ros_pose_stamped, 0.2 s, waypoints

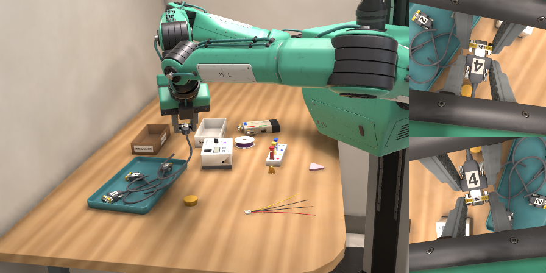R 544 -127 179, 9 23 -97, 93 -37 0, 30. L 557 -93 178, -18 -49 -85, -93 36 -1, 32. Base. Camera 1000 885 557, -42 -83 -36, -88 47 -7
right_pose: {position: {x: 0.5442, y: -0.1265, z: 0.1786}, orientation: {x: -0.821, y: -0.558, z: -0.102, w: 0.068}}
right_gripper: {position: 0.0300}
left_pose: {position: {x: 0.5571, y: -0.0929, z: 0.1784}, orientation: {x: 0.543, y: -0.794, z: 0.159, w: 0.223}}
left_gripper: {position: 0.0319}
base: {forward: 0.0000, left: 0.0000, turn_left: 0.000}

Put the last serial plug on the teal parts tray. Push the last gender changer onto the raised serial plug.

right_pose: {position: {x: 0.5480, y: -0.1175, z: 0.1796}, orientation: {x: -0.820, y: -0.558, z: -0.108, w: 0.072}}
right_gripper: {position: 0.0202}
left_pose: {position: {x: 0.5547, y: -0.0971, z: 0.1786}, orientation: {x: 0.541, y: -0.793, z: 0.162, w: 0.228}}
left_gripper: {position: 0.0000}
base: {forward: 0.0001, left: 0.0000, turn_left: 0.000}
